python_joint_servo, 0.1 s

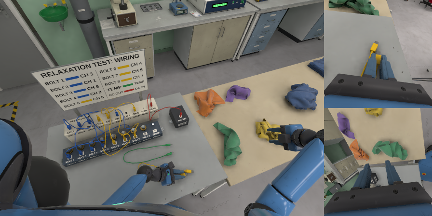R joints 31 14 112 26 -106 -131, 527 -376 1125, 47 21 -86, -80 -31 -51, 40. L joints -23 -20 89 60 -41 99, 329 -28 872, 32 -75 -58, -92 -39 0, 15. Torso joints 838. Base. Head 15 54. Camera 101 18 1755, 57 15 -81, 25 -97 0
right.servo_j([0.545, 0.242, 1.963, 0.457, -1.850, -2.291])
right.gripper.move(0.040)
left.servo_j([-0.406, -0.353, 1.561, 1.042, -0.710, 1.720])
left.gripper.move(0.015)
torso.move(0.838)
base.move(0.000, 0.000, 0.000)
head.move(0.254, 0.936)

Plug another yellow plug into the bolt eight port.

left.servo_j([-0.406, -0.362, 1.590, 1.021, -0.721, 1.747])
left.gripper.move(0.000)
